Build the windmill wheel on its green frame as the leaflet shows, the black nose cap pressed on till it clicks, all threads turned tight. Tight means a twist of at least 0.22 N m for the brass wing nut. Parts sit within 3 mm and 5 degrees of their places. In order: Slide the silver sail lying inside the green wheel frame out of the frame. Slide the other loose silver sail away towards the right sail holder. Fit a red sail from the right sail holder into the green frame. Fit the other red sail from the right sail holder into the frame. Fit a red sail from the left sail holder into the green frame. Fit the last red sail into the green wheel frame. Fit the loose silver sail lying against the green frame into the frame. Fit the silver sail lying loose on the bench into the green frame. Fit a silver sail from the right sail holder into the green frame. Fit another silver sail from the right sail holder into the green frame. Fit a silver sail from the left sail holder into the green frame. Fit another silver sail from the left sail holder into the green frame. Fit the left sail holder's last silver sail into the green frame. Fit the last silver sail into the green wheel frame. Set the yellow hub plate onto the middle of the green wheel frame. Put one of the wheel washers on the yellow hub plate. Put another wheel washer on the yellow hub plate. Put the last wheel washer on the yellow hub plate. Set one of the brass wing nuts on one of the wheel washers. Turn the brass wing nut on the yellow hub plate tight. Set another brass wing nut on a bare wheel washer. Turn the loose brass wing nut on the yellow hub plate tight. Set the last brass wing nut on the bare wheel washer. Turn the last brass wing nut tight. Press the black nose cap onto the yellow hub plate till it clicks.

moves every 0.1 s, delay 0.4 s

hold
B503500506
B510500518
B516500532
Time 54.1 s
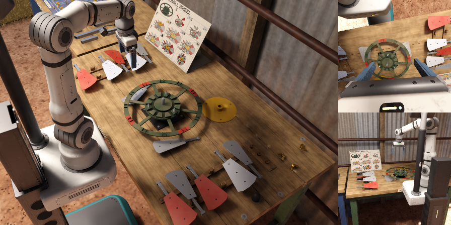C547 R459714529499600501453499588110e418631449

R501501502 B517500538
B510500531
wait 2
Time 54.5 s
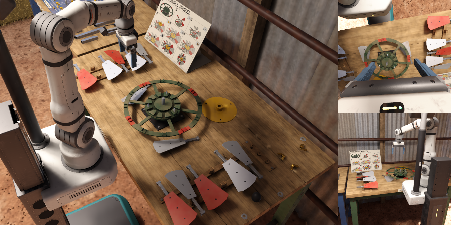C547 R460714531499600501451499587110e419631450

hold
R501500500
hold
hold
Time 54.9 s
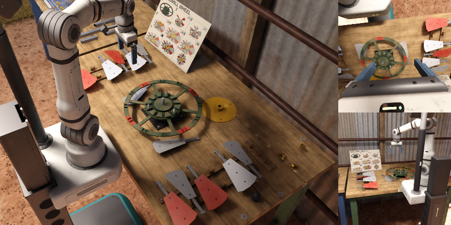C547 R458714536499600501447499585110e423631453

hold
hold
R503505505498499501460 B500500500
R505511510496498503460
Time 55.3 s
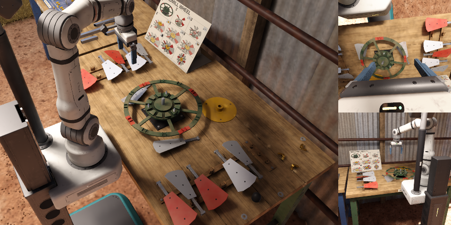C547 R458714536499600501447499585110e422631453

R510523521493497505460
R515532529491496508460
R519542537488494510460
R521547541487494512460
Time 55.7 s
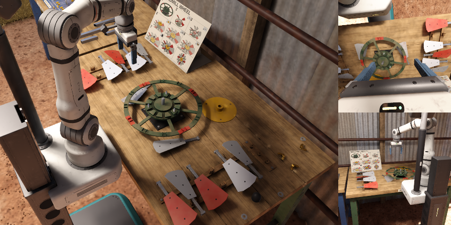C547 R458715536498600499446500584109e423631454

R521551543487493512460
R521551542488493513460
R521551542489493513466
R521551542489493514500
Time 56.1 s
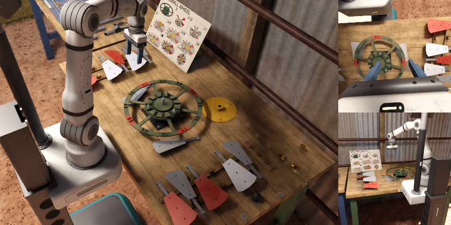C547 R465729549487598485440504580073e433635475

R521551542490493514500
R520550540491494514500
R517548536493494512500
R514545531494495511500
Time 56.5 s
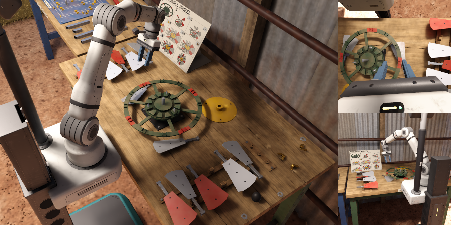C547 R474749565472590467432505573037e449654506

R509541523495496510500
R505538514496497508500
R500529505497497506500
R496518499497498503500
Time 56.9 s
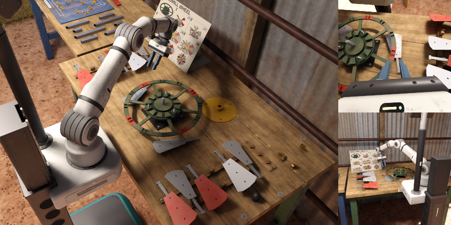C547 R481769581460579454425500566026e462687529

R496508497
R498503498499500500500
hold
hold
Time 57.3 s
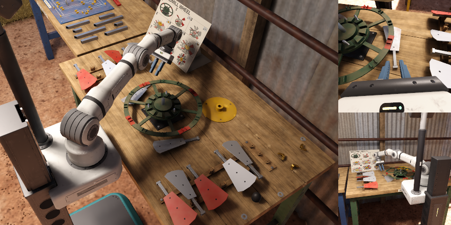C547 R483783585454572448422495562026e467718536

hold
R498502498
R496505495
R494509491501500501500
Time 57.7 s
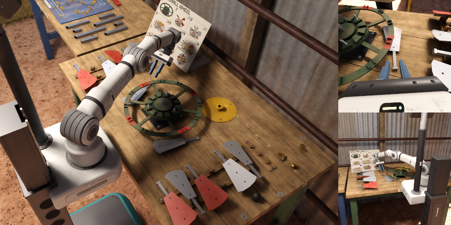C547 R482784585454570446422496562026e466720537

R492512488
R490516485
R489517485
R488517486
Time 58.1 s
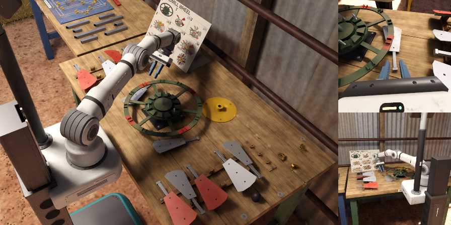C547 R481786584454571446422496562026e466718537

R489516487
R492512491
R496507494
hold
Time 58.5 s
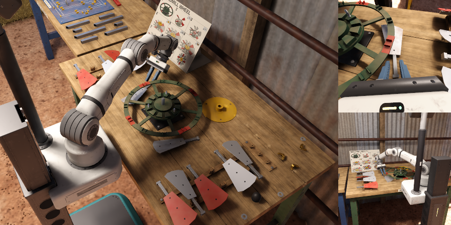C547 R477792578453571447422495562026e465710536

hold
hold
R500500500500500500474
hold
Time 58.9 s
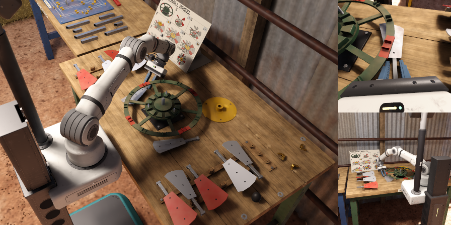C547 R474796575453571447422495563026e464707535

hold
hold
hold
hold
hold
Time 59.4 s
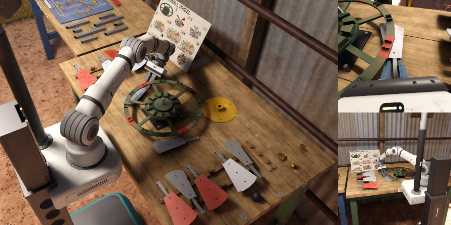C547 R475797575453571447422495563015e464707535

hold
R499498500
R497496499500499500500
R491495496500496500500
R484495492500493500500
R476496488500488500500
R470497486499485500500
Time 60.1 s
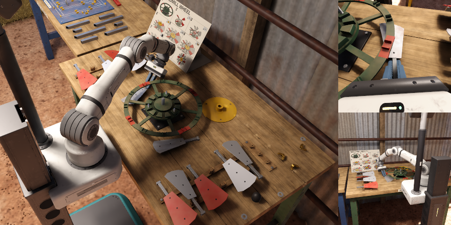C547 R474796575453571447422495562011e464707535

R467498485499484500500
R467499484500484501500
R467499484500484501500
R467499484500484500500
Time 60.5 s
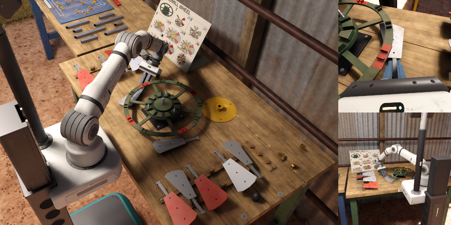C547 R467795571460571442415495553011e460701536

R467499485499484500500
R467499485499484500500
R467499485500483501500
R467499486500484501500
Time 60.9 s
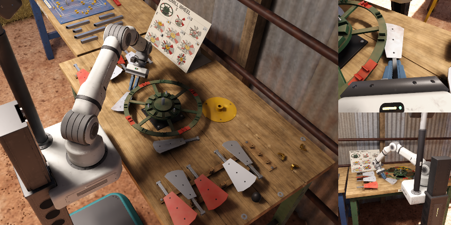C547 R454795565474571435406495532011e449693537

R468499486500484500500
R470500487499485500500
R476502490499488500500
R484504493499493501500
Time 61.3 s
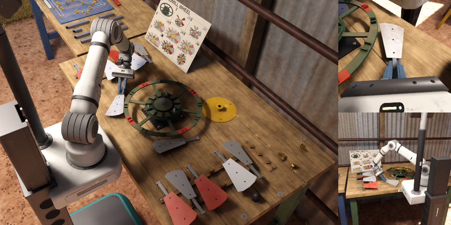C547 R440795560489571431401495510011e436687537

R492504497500497501500
R497503498
hold
hold
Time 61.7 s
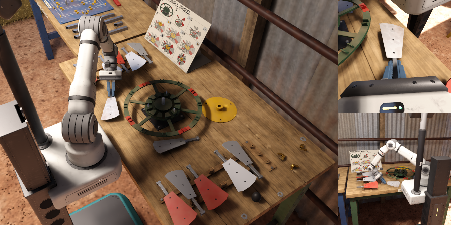C547 R429796555503571430401495491011e425683536

hold
R500500500500500499513
hold
hold
hold
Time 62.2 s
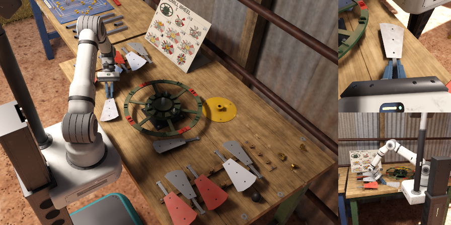C547 R428797555503571430401494490011e423683537

hold
hold
hold
hold
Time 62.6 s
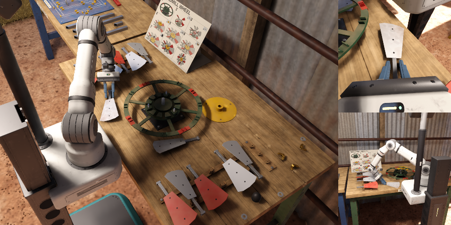C547 R428797555504571430401495490024e423683537

R500496500
R501490499
R505480497500501500500
R510473494501503500500
R520467488501507500500
R530466482501511500500
R541468475502515500500
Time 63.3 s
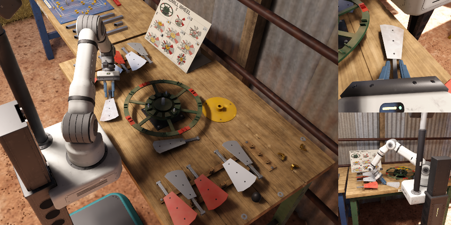C547 R428794554504571430401495490024e423682536

R548473471502517500500
R552477468502519500500
R553482468502519499500
R555485468503520499500
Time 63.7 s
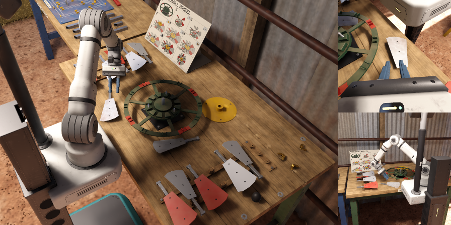C547 R437782549496572431400495501024e429672529

R555488468503520499500
R556490467502520499500
R556492467502520498500
R557493468502520498500
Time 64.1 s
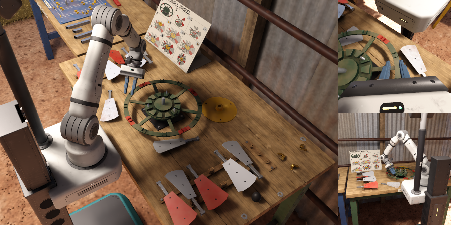C547 R458773536479575437404495526024e444661517

R557494468502520498500
R557497468502520498500
R558499469502520498500
R558501469502520498500
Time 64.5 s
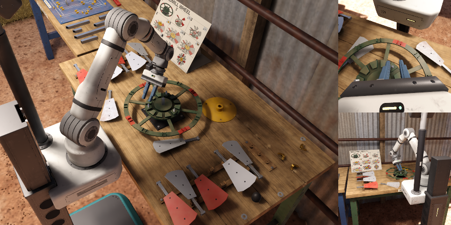C547 R480769523463577448415495553024e460657504

R558503469502519498500
R557507469502519498500
R556511469501519497500
R551517471501518497500
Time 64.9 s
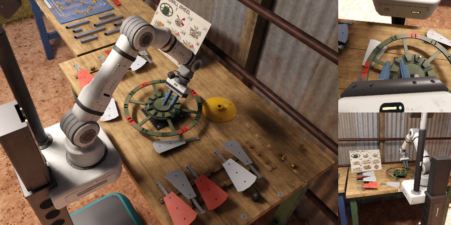C547 R503768510452580463433494574024e474658492

R542521474501516498500
R528524480501512498500
R516523486501508499500
R504518492500504499500
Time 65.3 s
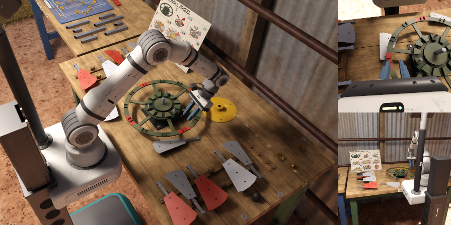C547 R526771497447582479455494589024e488665481

R498512496
R497506499
hold
R500500500
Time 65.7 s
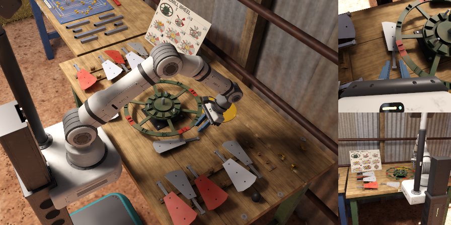C547 R536780489445583488470493595024e498673475

hold
hold
R498502499
R496506499
R492511498501501500500
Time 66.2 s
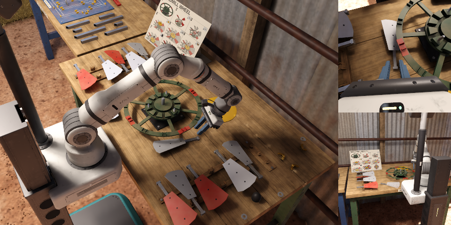C547 R536783488445583488470494595024e499674474

R489516497
R486519496
R485521496
R486521497
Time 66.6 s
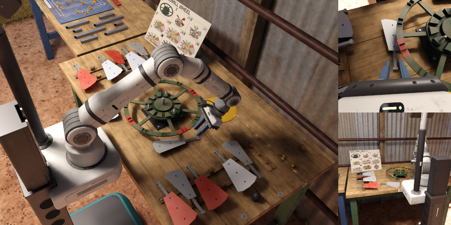C547 R535784488446583488470494595024e499674474

R487519497
R490514498
R494508498
R498503499
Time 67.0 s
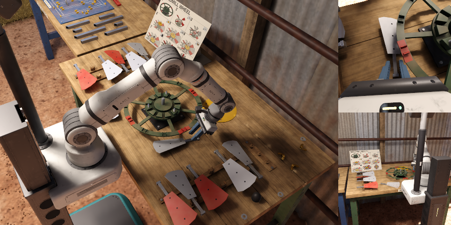C547 R529792487445583489471493595024e500675474

hold
R500500500
hold
hold
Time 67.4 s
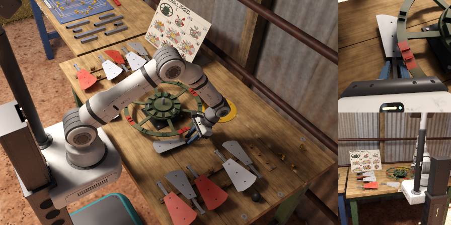C547 R526797486445583489471493595024e501677475

R500500500500500500476
hold
hold
hold
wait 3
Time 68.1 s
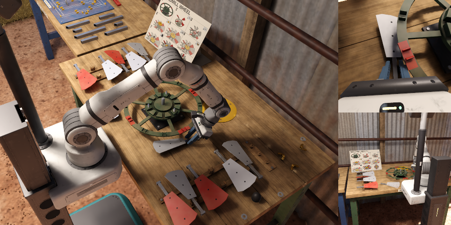C547 R526797486445583489471493595022e501677475

hold
R500498500
R500497498
R501495493500502500500
R502495486500504500500
R503496477500507500500
R504498471500509501500
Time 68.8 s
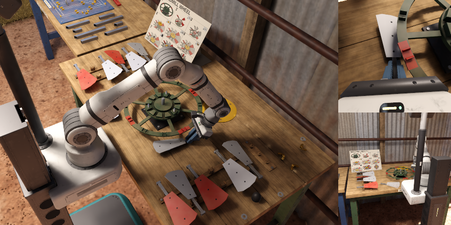C547 R526797486445583489471493595011e501677475

R505499467499510501500
R505499466499510501500
R505500467499509500500
R504500470499508500500
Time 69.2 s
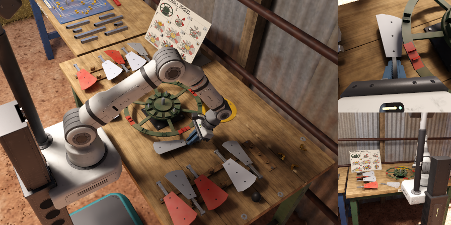C547 R527796481445583492476493597011e501675471

R503502478499506500500
R502503486499505500500
R501504493
R501503497
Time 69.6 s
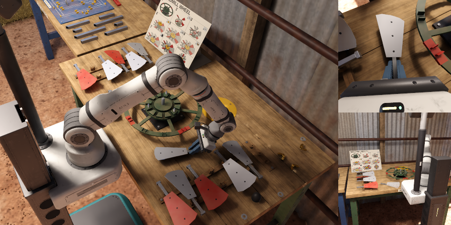C547 R529796468444583499489493599011e503675461

hold
hold
hold
R499500500500500500513
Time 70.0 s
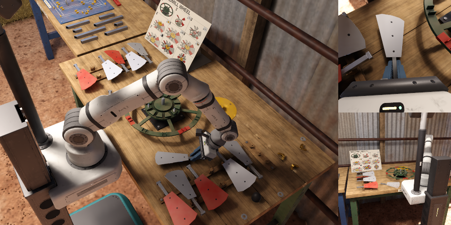C547 R530797461445583503496495600011e504675456

hold
hold
R500500500
hold
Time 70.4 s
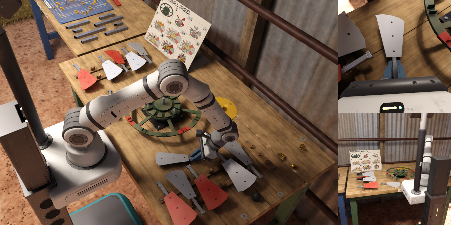C547 R530797461444583502496495600011e504676456

hold
R500495500
R499489499
R496480495500503500500
R492474489500508500500
R485470479500515500500
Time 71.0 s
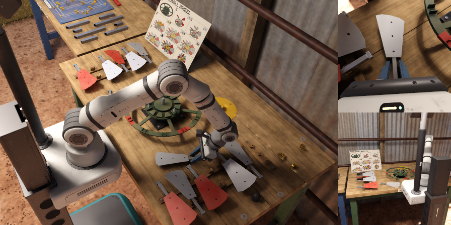C547 R530797461444583502496495600024e504676456

R477469468499521501500
R470472458499528501500
R466477452499533501500
R463481449499536502500
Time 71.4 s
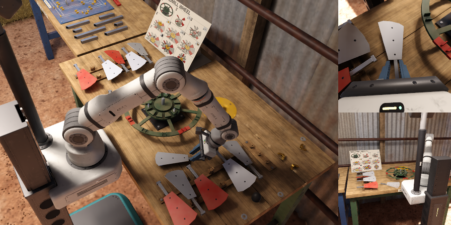C547 R528791459444583505501495600024e501671453

R463483448498536502500
R466488451498534502500
R470494455499530502500
R477504465500523502500
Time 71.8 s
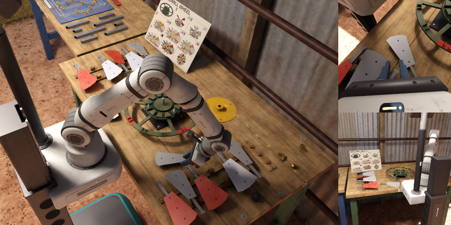C547 R517780444449583524536496593024e489659439

R484510475499516501500
R491513487499509501500
R497511495
R500507499
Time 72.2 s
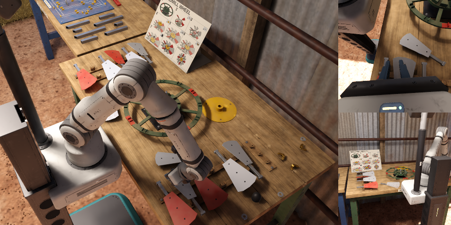C547 R503775424463582544575498566024e476651423

hold
hold
R500500500
hold
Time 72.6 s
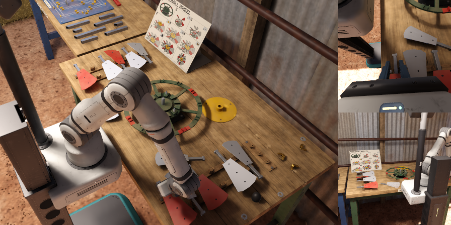C547 R499779417470582549585499553024e474653416

R500502500
R500504500
R501509500
R501514500500500499500
R501518499
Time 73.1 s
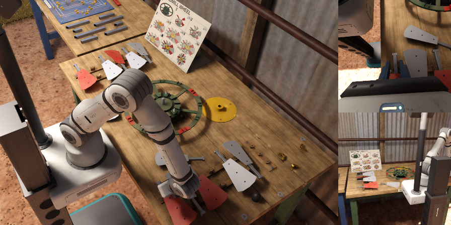C547 R499780417469582549584500554024e475653415

R500519499
R500515500
R500510500
R500505500
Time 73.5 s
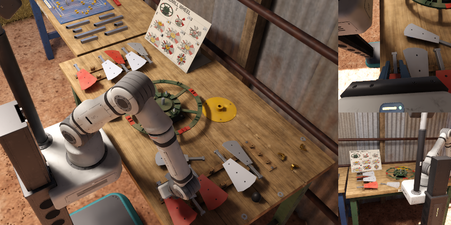C547 R499783417470582549584499554024e477655414

hold
hold
hold
R500500500500500500476
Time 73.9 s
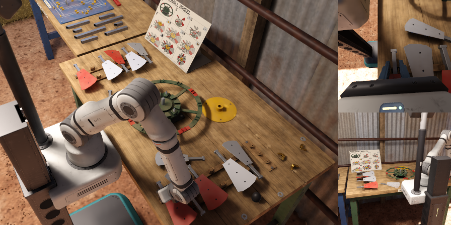C547 R499789417470582549584499554024e480659412

hold
hold
hold
hold
hold
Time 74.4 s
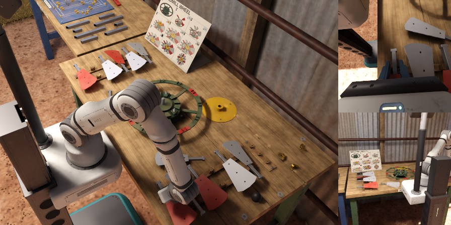C547 R499790417470582549584499554023e480659412

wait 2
R500495500
R500490501
R500482506
R501477513
R503474526
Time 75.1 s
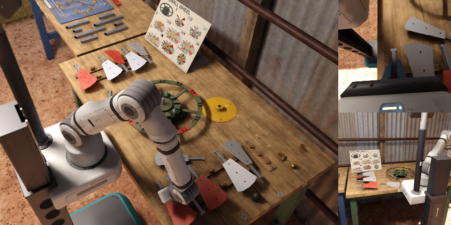C547 R499790417470582549584499554011e480659412

R504475538
R505479552
R506484561
R506488566
